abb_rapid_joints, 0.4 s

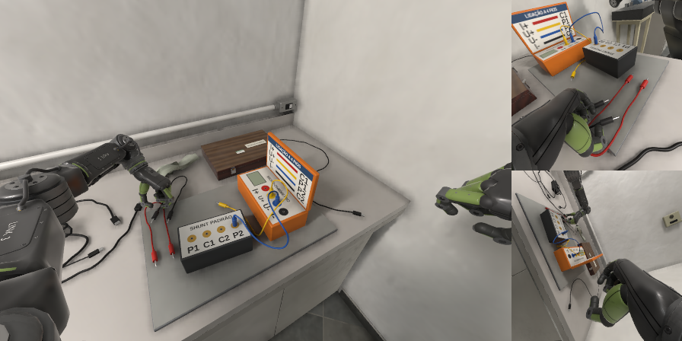R joints 47 47 2 132 -90 94 161, 386 -197 1191, 47 12 -87, 26 93 27, 14, tips 17 27 106, 17 68 108, 6 44 74, -10 40 66, -21 39 60. L joints 71 60 -82 40 -54 102 96, 409 473 929, -42 -12 -90, -29 96 1, 12, tips 17 -28 106, 17 -66 108, 7 -43 74, -10 -40 66, -21 -39 59. Torso joints 458. Base. Camera 104 29 1439, 74 26 -63, 33 -94 0
T_ROB_R: MoveAbsJ [46.8,46.6,1.9,131.8,-89.7,93.9,160.6], vmax, fine, tool0;
T_ROB_R: g_MoveTo 13.8;
T_ROB_R: Set_thumb [17.3,26.8,106.3];
T_ROB_R: Set_index [17.2,67.6,107.5];
T_ROB_R: Set_middle [6.3,43.5,74.0];
T_ROB_R: Set_ring [-9.6,40.1,66.3];
T_ROB_R: Set_little [-21.1,38.9,59.6];
T_ROB_L: MoveAbsJ [71.5,59.7,-81.9,40.5,-53.9,102.4,95.7], vmax, fine, tool0;
T_ROB_L: g_MoveTo 11.9;
T_ROB_L: Set_thumb [17.2,-27.8,106.1];
T_ROB_L: Set_index [17.3,-66.2,107.6];
T_ROB_L: Set_middle [6.6,-43.2,74.3];
T_ROB_L: Set_ring [-9.8,-40.4,66.1];
T_ROB_L: Set_little [-21.4,-39.0,59.1];
Set_torso [458.4];
Set_base [0.0,0.0,0.0];

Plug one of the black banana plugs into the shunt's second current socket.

T_ROB_R: g_MoveTo 14.0;
T_ROB_R: Set_thumb [17.0,26.5,106.7];
T_ROB_R: Set_index [16.8,67.4,107.5];
T_ROB_R: Set_middle [6.3,43.8,73.3];
T_ROB_R: Set_ring [-9.7,40.1,65.5];
T_ROB_R: Set_little [-20.8,38.8,59.7];
T_ROB_L: MoveAbsJ [70.8,60.7,-82.2,42.4,-54.4,102.4,94.6], vmax, fine, tool0;
T_ROB_L: g_MoveTo 11.8;
T_ROB_L: Set_thumb [17.2,-28.0,106.4];
T_ROB_L: Set_index [17.3,-65.9,107.5];
T_ROB_L: Set_middle [6.6,-43.2,74.4];
T_ROB_L: Set_ring [-9.8,-40.4,66.3];
T_ROB_L: Set_little [-21.2,-39.0,59.1];
Set_base [0.1,0.1,0.0];
